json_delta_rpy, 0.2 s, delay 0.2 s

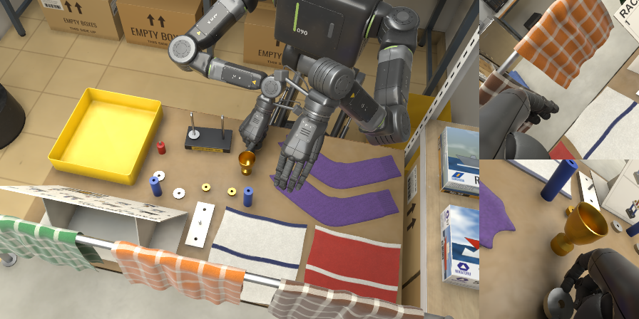R 376 -33 8, 0 0 -100, 100 -9 0, 17, tips 17 24 106, 17 68 108, 7 45 65, -10 42 57, -22 41 52. L 584 156 342, 0 0 -100, -100 0 0, 96, tips 15 12 123, 21 -106 124, 4 -106 125, -13 -107 122, -28 -104 102. Base. Camera 1099 304 1173, -47 -26 -84, -50 87 1

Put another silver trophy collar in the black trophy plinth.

{"right": {"position": {"x": -0.6, "y": -0.2, "z": 16.7}, "rotation": {"roll": 0.0, "pitch": 0.0, "yaw": 1.2}, "grip": 0.02}}
